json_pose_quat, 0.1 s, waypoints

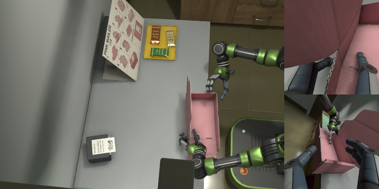R 409 -97 107, 26 96 -11, 73 -12 68, 76, tips 0 -49 146, 12 44 147, -12 44 147. L 561 124 42, 60 -69 -41, -80 -49 -35, 52, tips 0 76 145, 12 0 138, -12 14 127. Base. Camera 595 726 1831, 10 -41 -91, -99 -11 -6
{"right": {"position": [0.409, -0.097, 0.107], "rotation": [0.183, -0.387, -0.638, -0.640], "gripper": 0.076, "thumb": [0.000, -0.049, 0.146], "index": [0.012, 0.044, 0.147], "middle": [-0.012, 0.044, 0.147]}, "left": {"position": [0.561, 0.124, 0.042], "rotation": [0.124, 0.682, -0.488, 0.531], "gripper": 0.052, "thumb": [0.000, 0.076, 0.145], "index": [0.012, 0.000, 0.138], "middle": [-0.012, 0.014, 0.127]}, "base": [0.000, 0.000, 0.000]}

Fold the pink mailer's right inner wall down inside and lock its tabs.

{"right": {"position": [0.412, -0.095, 0.085], "rotation": [0.216, -0.407, -0.608, -0.646], "gripper": 0.073, "thumb": [0.000, -0.046, 0.146], "index": [0.012, 0.045, 0.147]}, "left": {"position": [0.555, 0.123, 0.022], "rotation": [0.087, 0.672, -0.507, 0.532], "gripper": 0.056, "thumb": [0.000, 0.083, 0.142], "index": [0.012, 0.001, 0.138], "middle": [-0.012, 0.023, 0.118]}}
